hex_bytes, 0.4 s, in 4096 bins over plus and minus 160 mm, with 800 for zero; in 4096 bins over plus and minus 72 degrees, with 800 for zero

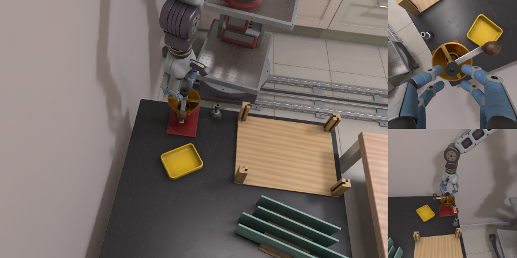R -1 744 600, 1 100 0, -53 0 -85, 34, tips 18 -25 146, 18 25 146, -18 25 147, -18 -25 147. Base. Camera 929, 5 85 52, 100 -6 0

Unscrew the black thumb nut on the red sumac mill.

8527537FB7F4805DB0BA3800800800800800800800800800800800800800800800
